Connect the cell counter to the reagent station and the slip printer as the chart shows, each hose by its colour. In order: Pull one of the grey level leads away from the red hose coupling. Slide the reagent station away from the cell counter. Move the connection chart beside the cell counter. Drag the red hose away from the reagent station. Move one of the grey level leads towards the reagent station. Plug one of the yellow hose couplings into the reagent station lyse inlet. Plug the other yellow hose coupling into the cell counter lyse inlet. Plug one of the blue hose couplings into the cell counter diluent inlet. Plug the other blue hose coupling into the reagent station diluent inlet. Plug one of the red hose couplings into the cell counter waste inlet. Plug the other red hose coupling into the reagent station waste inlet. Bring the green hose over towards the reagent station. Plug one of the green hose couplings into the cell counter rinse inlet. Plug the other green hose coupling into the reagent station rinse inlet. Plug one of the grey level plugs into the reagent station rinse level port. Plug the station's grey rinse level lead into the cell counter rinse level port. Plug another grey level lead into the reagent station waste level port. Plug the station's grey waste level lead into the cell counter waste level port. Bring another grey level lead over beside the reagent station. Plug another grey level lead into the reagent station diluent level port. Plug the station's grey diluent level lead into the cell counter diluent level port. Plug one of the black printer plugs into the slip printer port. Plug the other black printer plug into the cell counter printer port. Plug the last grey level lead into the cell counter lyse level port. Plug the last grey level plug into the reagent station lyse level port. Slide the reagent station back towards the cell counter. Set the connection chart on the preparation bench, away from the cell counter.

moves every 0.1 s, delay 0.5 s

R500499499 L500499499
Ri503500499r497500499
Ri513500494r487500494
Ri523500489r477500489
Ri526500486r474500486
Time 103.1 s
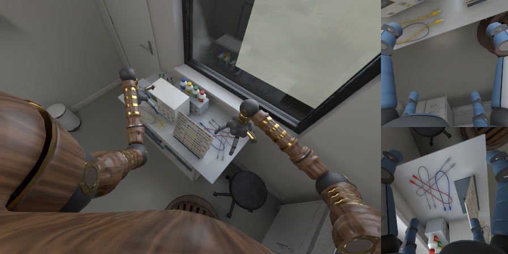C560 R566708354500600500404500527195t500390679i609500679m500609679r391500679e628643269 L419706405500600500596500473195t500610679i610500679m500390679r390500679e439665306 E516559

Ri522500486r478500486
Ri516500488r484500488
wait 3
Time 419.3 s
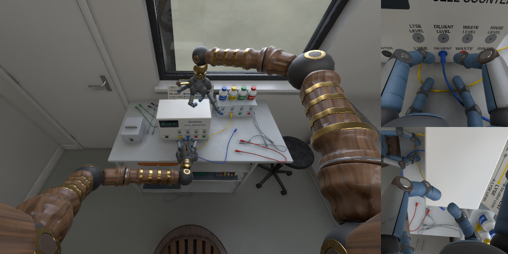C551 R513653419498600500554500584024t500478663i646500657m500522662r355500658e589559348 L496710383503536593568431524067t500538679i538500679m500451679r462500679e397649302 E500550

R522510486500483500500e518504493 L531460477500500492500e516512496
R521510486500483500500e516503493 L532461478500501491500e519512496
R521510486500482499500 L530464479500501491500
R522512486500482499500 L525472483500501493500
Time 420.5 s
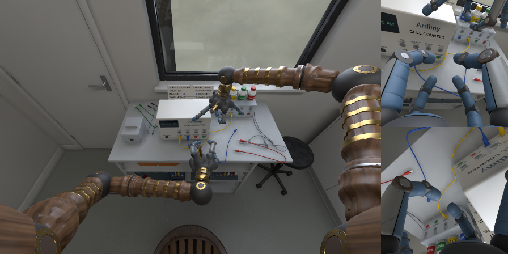C551 R543668402499600501475499597024t500478663i646500657m500522662r354500657e618565337 L519672357512536593553419525056t500538679i538500679m500462679r462500679e407655299 E500550

R515534490500483499500
R509531494500489499500
R503524496500495499500e497514501
R500513498500498500500e494507504
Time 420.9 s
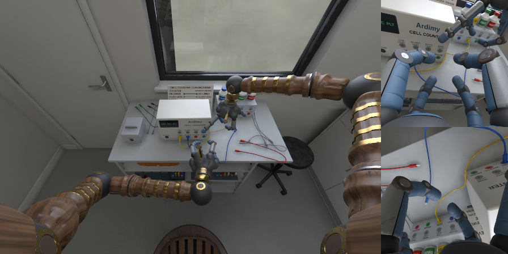C551 R552679397499600501450499586024t500478663i646500657m500522662r354500657e626569332 L519673357512536593553419524056t500538679i538500679m500462679r462500679e407655299 E500550

Re497502502
L499499498
hold
hold
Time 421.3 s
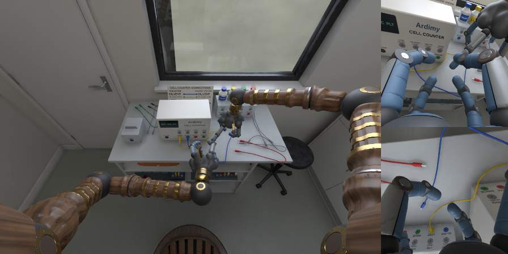C551 R557692394500600500435500576024t500478663i646500657m500522662r354500657e627576331 L519673357512536593553419525056t500538679i538500679m500462679r462500679e407655299 E500550

hold
R498499499
R497499499 L498500499
hold
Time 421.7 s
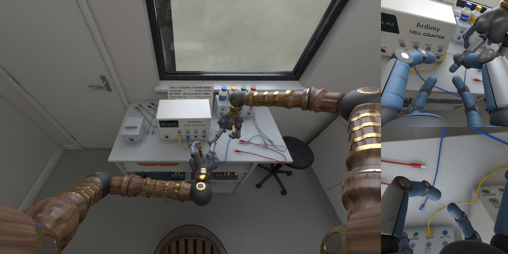C551 R557693395500600500434500575024t500478663i646500657m500522662r354500657e627576331 L519672356512536593553419524056t500538679i538500679m500462679r462500679e407655299 E500550

hold
hold
B502498500
B508494500
B517487500
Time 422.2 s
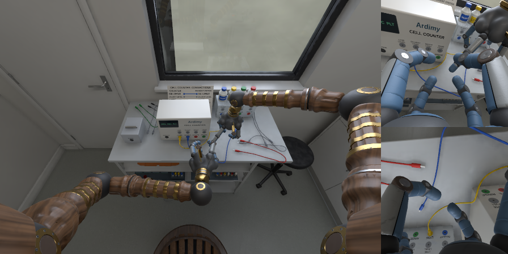C551 R557693395500600500434500575024t500478663i646500657m500522662r354500657e627576331 L519673356512536593553419525056t500538679i538500679m500462679r462500679e407655299 E500550

B526480500
B534474500
B539471500
B541469499
B541469499
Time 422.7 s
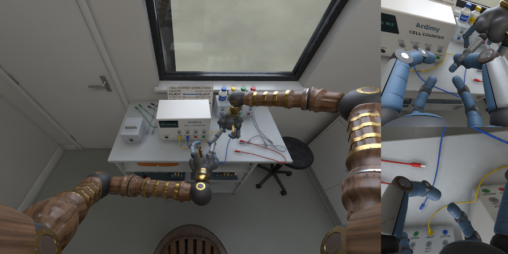C551 R557692395500600500434500575024t500478663i646500657m500522662r354500657e627576332 L519672357512536593553419524056t500538679i538500679m500462679r462500679e408655300 E500550

B538471500
B534475500
B528479500
B520485500
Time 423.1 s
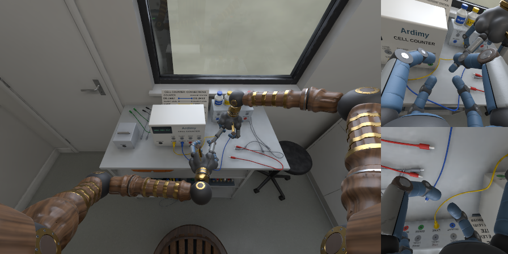C551 R557693395500600500434500575024t500478663i646500657m500522662r354500657e628577333 L519673357512536593553419525056t500538679i538500679m500462679r462500679e409655302 E500550

B511492500
hold
hold
hold
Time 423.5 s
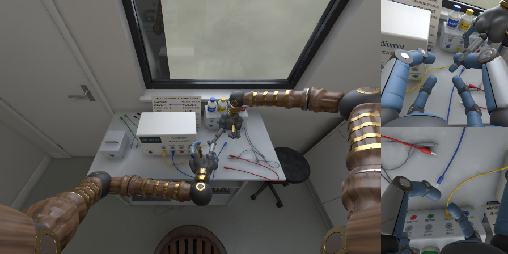C551 R556693394499600500434500575024t500478663i646500657m500522662r354500657e627576332 L518673356512536593553419525056t500538679i538500679m500462679r462500679e407655300 E500550

hold
hold
hold
hold
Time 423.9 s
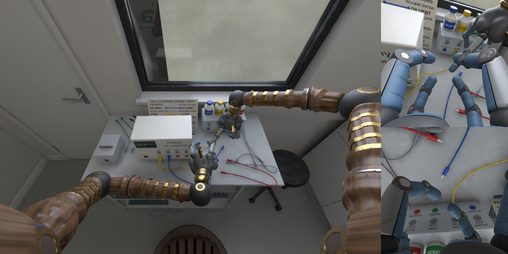C551 R556693394500600500434500575024t500478663i646500657m500522662r354500657e626576330 L518673356512536593553419525056t500538679i538500679m500462679r462500679e406655298 E500550

hold
hold
R499511499
R501525500500499500500
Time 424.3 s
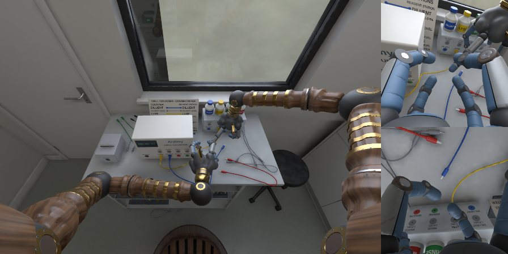C551 R557693395500600500434500575024t500478663i646500657m500522662r354500657e627576331 L519673357512536593553419525056t500538679i538500679m500462679r462500679e407655300 E500550

R501539500500498500500e490525503
R502547501501498500500e486531504
R501552500501497499500e484535503
R500549500e484533502
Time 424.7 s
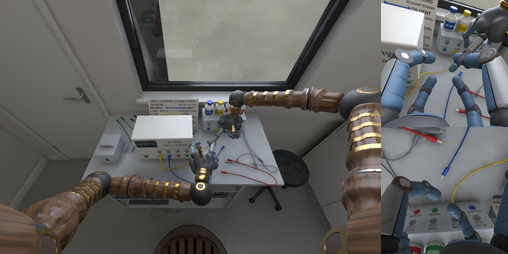C551 R557693395500600500434500575024t500478663i646500657m500522662r354500657e626578331 L519673356512536593553419524056t500538679i538500679m500462679r462500679e407655299 E500550

R500539499501499500500e486528501
R500527499e489519501 L499499499
R500513499e494510500
R499503499e496505501
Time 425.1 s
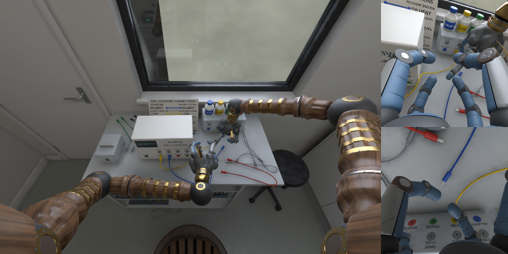C551 R558709395500600500433500574024t500478663i646500657m500522662r354500657e623587332 L519673357512536593553419525056t500538679i538500679m500462679r462500679e407655299 E500550

R499499499e497503501
Rm500501501
hold
hold
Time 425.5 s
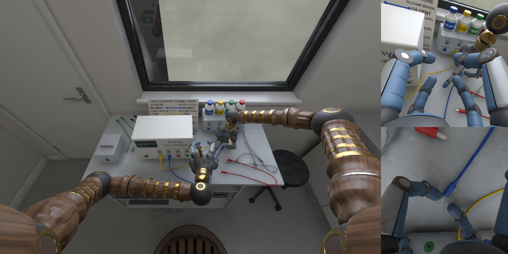C551 R558727395500600500431500572024t500478663i646500657m500522662r354500657e618598332 L519673357512536593553419525056t500538679i538500679m500462679r462500679e407655299 E500550

Rt500503500m500498500
Rt500505500m500495500
Rm500495500
Rt500505500m500495500
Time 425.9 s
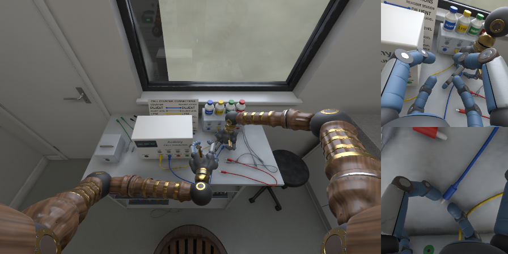C551 R558728395500600500431500572025t500478663i646500657m500522663r354500657e618599332 L519673357512536593553419525056t500538679i538500679m500462679r462500679e407655299 E500550

Rt500505500m500495500
Rt500505500m500495500
Rt500505500m500495500
Rt500505500m500494499
Rt500500499m500499499
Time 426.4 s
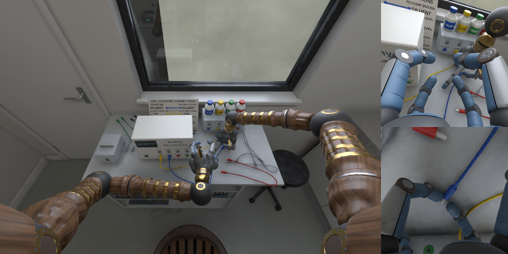C551 R558728395500600500431500572015t500483663i646500657m500518663r354500657e618599332 L519673357512536593553419525056t500538679i538500679m500462679r462500679e407655299 E500550

Rt500505496i498500502m500491493r504500503
Rt500504497i495500505m500493495r507500506
Rt500503499i494500505m500495498r508500506
Rt500503499i494500505m500495498r508500506
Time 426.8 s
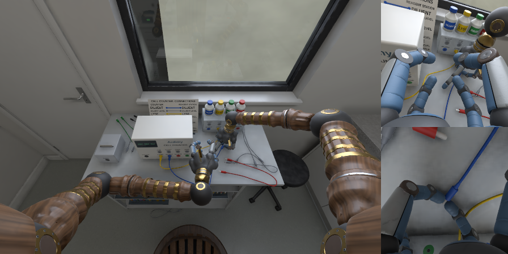C551 R558728395500600500431500572004t500489663i646500657m500512663r354500657e618599332 L519673357512536593553419525056t500538679i538500679m500462679r462500679e407655299 E500550

Rt500503498i494500504m500494497r508500506
Rt500504497i494500505m500494495r507500505
R500498499t500505497i494500504m500493495r506500504
R500495499t500505496i494500504m500492494
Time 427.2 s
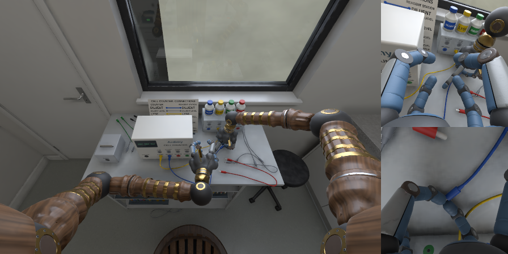C551 R558728395500600500431500572000t500490662i642500661m500510662r359500662e618599332 L519673357512536593553419525056t500538679i538500679m500462679r462500679e407655299 E500550

R499490499t500506496i499500501m500491494r503500502
R499486499t500506495i497500502m500490493
R499481499t500507495m500489492
R499480499t500508494i500500499m500489491r502500501
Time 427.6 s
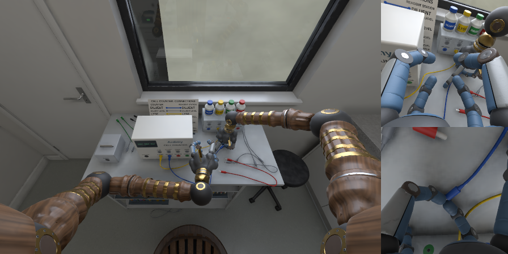C551 R558727395500600500431500572000t500490662i636500666m500509662r368500668e618598332 L519673357512536593553419525056t500538679i538500679m500462679r462500679e407655299 E500550

R499486499i499500500m500488491
Rt500509493i498500501m500487489r502500501
Ri496500503m500486489r502500501
Ri496500503m500485488
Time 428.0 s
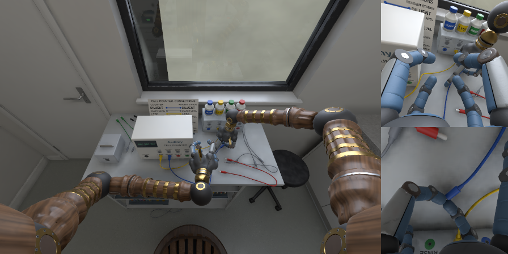C551 R558722395500600501431500572000t500491662i631500670m500509662r370500670e620595332 L519673357512536593553419524056t500538679i538500679m500462679r462500679e407655299 E500550

R499497499t500510492 L499500499500500499500
R499487499m500484487r501500501e499492503 L502502499499501493500
R500476498500499501500t500511491m500483486e505485501 L505504498498502487500
R502468494501497506500m500483485e521485489 L506504498498502484500
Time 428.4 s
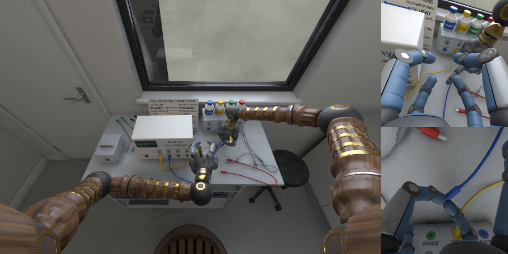C551 R558719395500600500431500572000t500491663i629500670m500509663r372500671e621593332 L519673357512536593553419524056t500538679i538500679m500462679r462500679e407655299 E500550

R505466490503496512500e536490475 L505504498497502483500
R509470487504495516500t500512490m500481484r501500501e541497466 L505503499497502483500
R509475485504495517500 L505504499497502484500
R509478485505494517500t500513489i499500500m500480483r502500501 L505504499497503484500
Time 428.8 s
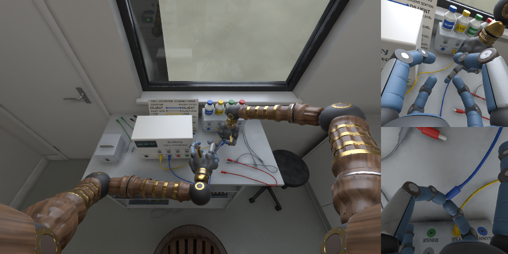C551 R558714395499600500431499572000t500491663i627500672m500509663r374500671e622589331 L520674357516536592545414525056t500538679i538500679m500462679r462500679e405656298 E500550

R508480486505494517500t500514488m500479481r502500501 L504504499497503484500
R507481487505495517500i498500501r502500501 L502503500496502484500
R507482486506495516500t500514487i496500502m500478480r502500501 L502503500496503484500e488500490
R508482486507495516500e520523457 L503504499496503484500
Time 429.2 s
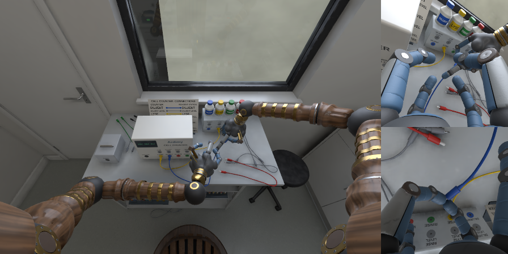C551 R561701391479598505428481567000t500491663i627500672m500509663r374500672e640586318 L523676357528534590523407528056t500538679i538500679m500462679r462500679e400656294 E500550

R508483486506495516500t500515486i496500502m500477478r503500501e515527457 L503504499496503484500
R507484487506495517500e510531458 L504503499496503484500
R506485486507496517500t500516486i497500501m500476477r503500501 L503503500496503484500
R506485486508496516500t500517485i497500501m500475476r503500501 L504504499495503485500
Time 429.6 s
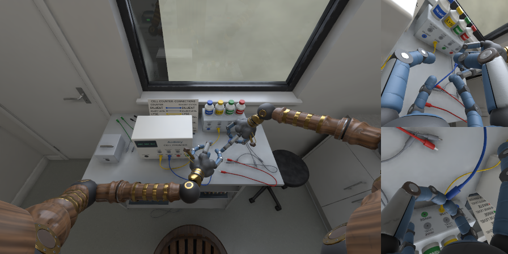C551 R564692385455589510430458558000t500491663i624500673m500509663r376500673e653593299 L526677357539531587501406533056t500538679i538500679m500462679r462500679e394656290 E500550

R505485484508496516500 L504504499495503485500
R503488482508496516500t500517484i498500501m500474474r502500501 L504504499495504484500
R499492482508496516500i498500501r502500501e488537468 L504504499495504484500
R492503487508497515500 L504504500495503485500
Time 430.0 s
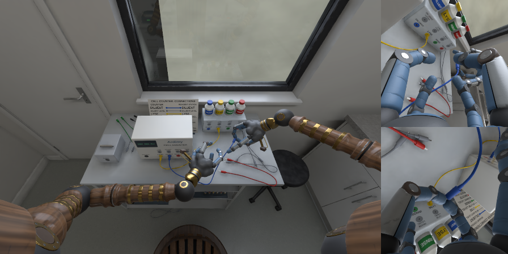C551 R567684380434574515439436548000t500491663i620500675m500509663r380500675e659605280 L528679357549525583480410539056t500538679i538500679m500462679r462500679e390656285 E500550

R486515493508497515500 L505505500495504485500
R483523498508497516500 L507507500495504486500
R483525502509498515500 L511510500496503487500e513515477
R481528503508499514500 L519519499498502492500e525519479
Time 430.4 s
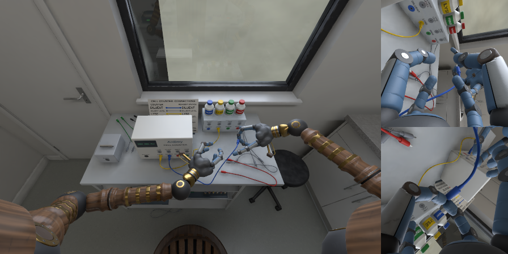C551 R568679373418554518454418535000t500491663i618500676m500510663r382500676e656621262 L531681357558519579462421547056t500538679i538500679m500462679r462500679e388658279 E500550

R480530503507499511500i499500501r501500501 L524528498e531519485
R482527503504499506500 L517527498e524514490
R485521502 L506521499e513507492
R491510501 L499511499e505503496
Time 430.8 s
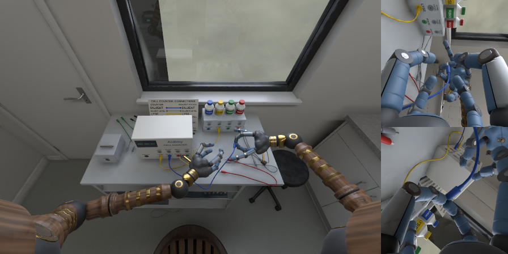C551 R562687372407531521474406522000t500491663i617500676m500510663r383500676e643642257 L535684357565511575449434555056t500538679i538500679m500462679r462500679e391663271 E500550

R496502499
hold
hold
L500500499m499500500
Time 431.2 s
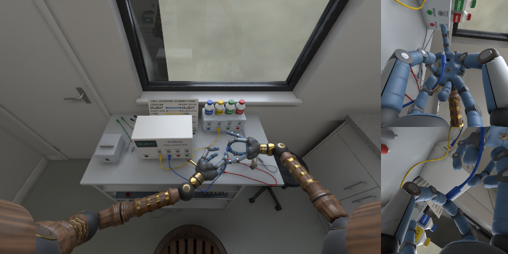C551 R554698374404519521484403516000t500491663i616500677m500509663r384500677e630652261 L542695357566510574448435555056t500538679i538500679m500462679r462500679e401668265 E500550

L499500499
hold
hold
L503502505t500495500i495500500m500505500r505500500
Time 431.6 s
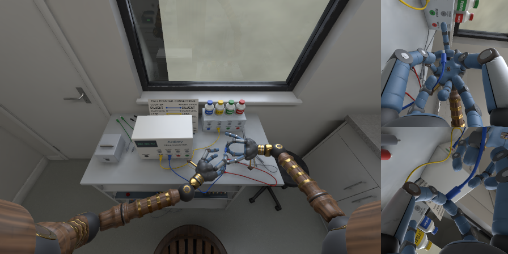C551 R554699374404519521484403516000t500491663i616500677m500509663r384500677e631652261 L542696357566510574448435555056t500538679i538500679m500462679r462500679e401669265 E500550

L508505512500501499500
L512504515t500495500i495500500m500505500r505500500
L513502514t500496499i494500498m500506498r506500498
L514499510501500500500t500488495i482500492m500518492r518500492
